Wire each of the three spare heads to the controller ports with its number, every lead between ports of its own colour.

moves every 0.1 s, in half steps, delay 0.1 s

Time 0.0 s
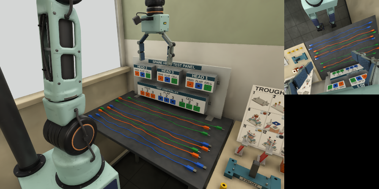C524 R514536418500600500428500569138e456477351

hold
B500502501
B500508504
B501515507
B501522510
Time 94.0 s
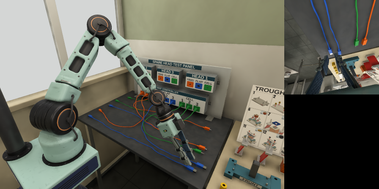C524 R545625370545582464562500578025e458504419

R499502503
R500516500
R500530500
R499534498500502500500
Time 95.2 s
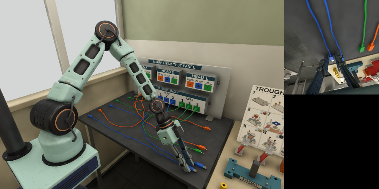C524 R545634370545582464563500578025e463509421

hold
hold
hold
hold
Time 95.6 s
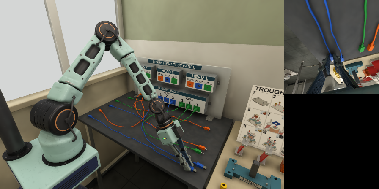C524 R545634370545582464563500578013e463509421

hold
hold
R501476502500494500500
R500448504500486500500
R497424514501478502500
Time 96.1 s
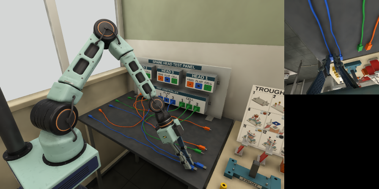C524 R545631370546582466560500580013e462508420

R495414530500470500500
R489432558500468500500
R486460583500466500500
R486482598498466501500
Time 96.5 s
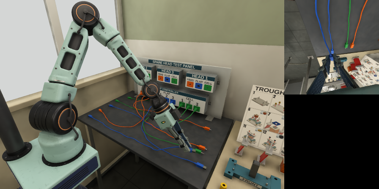C524 R543615380552582477541499591013e450494409

R483492602500466500500
R482494604502466499500
R481494603502466499500
R483494602500466500500
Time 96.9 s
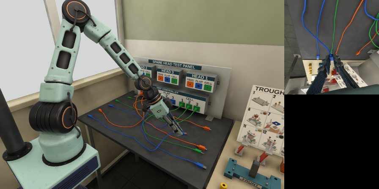C524 R540613402557582491516500599013e441491409

R483494602500468500500
R481494603502468499500
R481494603503466501500
R480494601501466502500
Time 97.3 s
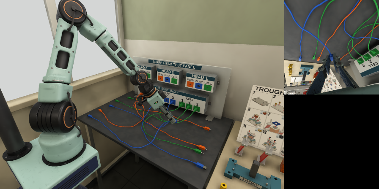C524 R535612425557582505491500600013e437490408

R482494600502466499500
R481494603502466499500
R482494600501466502500
R481494603501466502500
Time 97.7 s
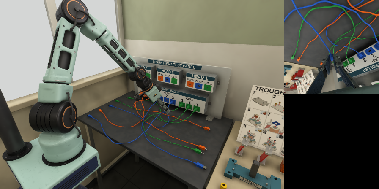C524 R531611448554582519466500594013e438490407

R483494602502466499500
R485498601502466499500
R491504601503466501500
R502520596503466501500
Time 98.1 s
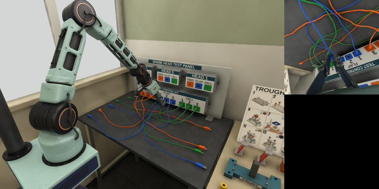C524 R528610470547582532443500582013e445491407

R513534590502466499500
R519540574502472499500
R522538556503478501500
R521530537503484501500
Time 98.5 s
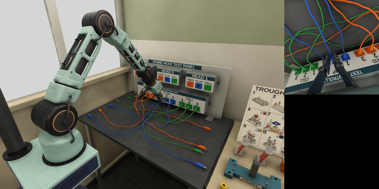C524 R531617488539582542426500568013e460498410

R516522524502490499500
R506512510
hold
hold
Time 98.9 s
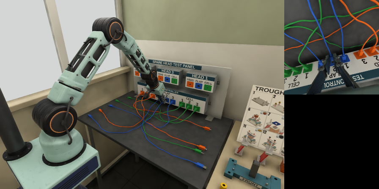C524 R534621493536582545422500563013e468504411

hold
R506502504
R513502510499500503500
R513502512
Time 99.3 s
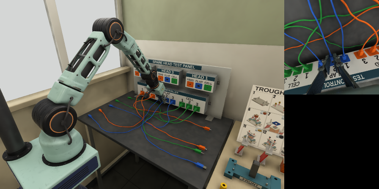C524 R534621493536582545422500563013e468504411

R512500513500500500500
R510500515
R514502518
R517502521
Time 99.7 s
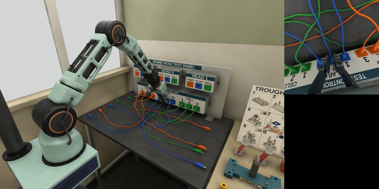C524 R537621496535582544422499563013e470506412

R520502522
R521502524
hold
R507502508
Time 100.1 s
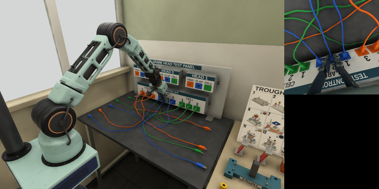C524 R538621497535583544422499563013e471508413

R499502498
R498502494
hold
R499500496
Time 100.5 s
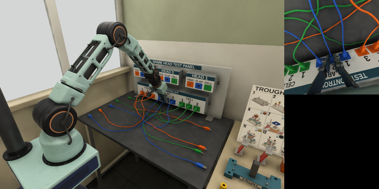C524 R538621497536582545422499563013e471507413

hold
R499500496500500500512
hold
hold
hold
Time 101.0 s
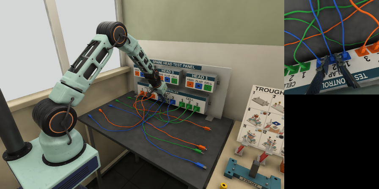C524 R538621497536582545422499563025e471507413

R499498498
R492486486500508500500
R487474468500516500500
R486464456498524501500
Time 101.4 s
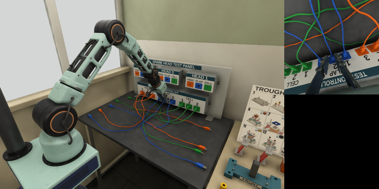C524 R537619495537582544425499566025e469506412

R495460446498532501500
R506464441500536500500
R522472437500536500500
R537482437498536501500
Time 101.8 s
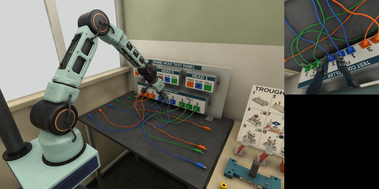C524 R536611483546582534442499582025e455498413

R546492443497538499500
R549500446497538499500
R552502447497536499500
R554502446498536501500
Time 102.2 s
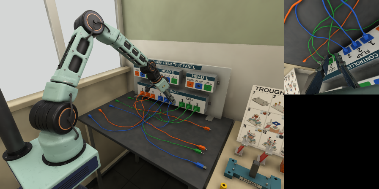C524 R546609470554582519467499594025e449499417

R553502449500536500500
R554502448499538498500
R555502450497536499500e515532526
R554502452498536501500e524534523
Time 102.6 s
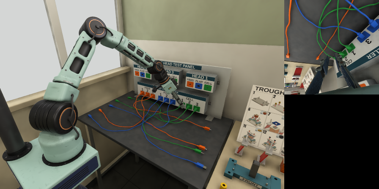C524 R558610458557582503494500600025e450505423

R558502451500536500500e529538523
R559504454499536498500e532544521
R558506457499536498500
R558512457499536498500
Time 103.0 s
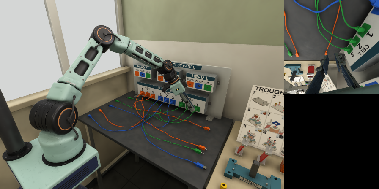C524 R570610448555582487522500598025e456513428

R558522462500536500500
R555532465500536500500
R550540469499536498500
R536542477499530498500
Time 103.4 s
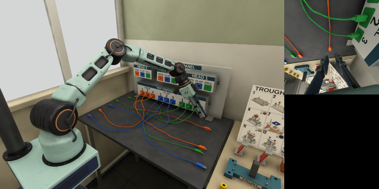C524 R583616440549582472548500588025e468527431

R524542484500524500500
R515534490500516500500
R510526494499508498500
R504514499
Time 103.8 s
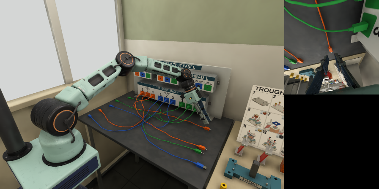C524 R587624436544582464562501579025e477541431

R502502499502500499500
hold
hold
R498516501
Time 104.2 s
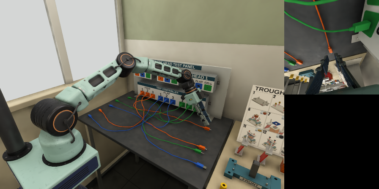C524 R588625436544582464562500578025e478542431

R498532501
R500538500
R500534500499500498500
R498524501
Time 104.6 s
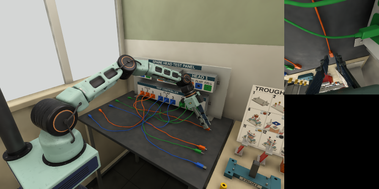C524 R588632436545582464562500578025e478545432

R499518503
hold
R500504500501500502490
R500506500501500502490
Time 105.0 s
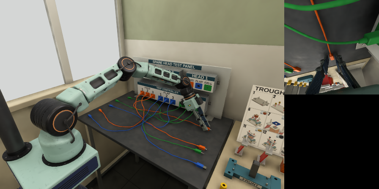C524 R587634436545582464562500578025e478547433

R500506500500500500490
R499506498500500500482
hold
hold
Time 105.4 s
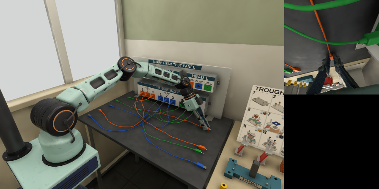C524 R588634436545582464562500578014e478547432

hold
hold
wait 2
R498480501501494502500
R496452501501486502500
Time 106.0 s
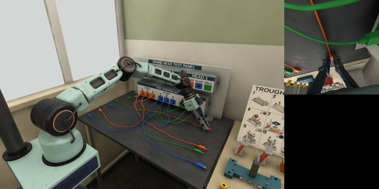C524 R588634436545582464562500578013e478547432

R491422506500476500500
R483412511498468501500
R464418523498464501500
R447432534500464500500
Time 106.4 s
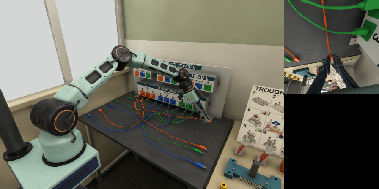C524 R586620438550582473548500588013e472532431

R435446541500466500500
R428452546498464501500
R427458549498464501500
R428460551501464502500
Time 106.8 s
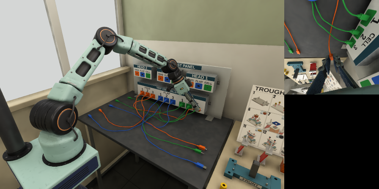C524 R572607446557582488521500598013e458513427

R428460551501464502500
R430458550501466502500
R429458554501464502500
R430458556500464500500
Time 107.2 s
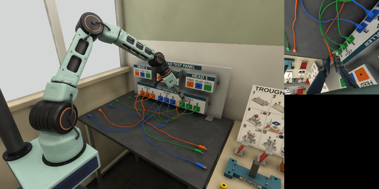C524 R557598457558582504494500600013e447500419

R433460553500464500500
R432460556500464500500
R433460553501464502500
R432458556501464502500
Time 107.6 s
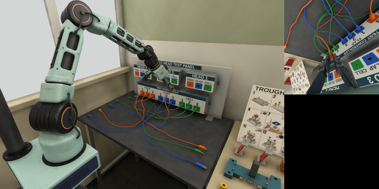C524 R541589470555581519467500594013e440491409

R433458557501464502500
R434462561500464500500
R446476569500464500500
R461492579501464502500
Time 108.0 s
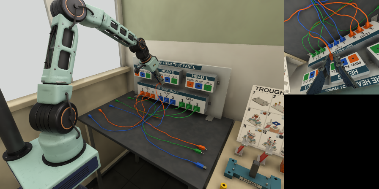C524 R526579482547582533442500582013e439486400

R482508574501468502500
R502520559500476500500
R512520545502484499500
R512516530503490501500
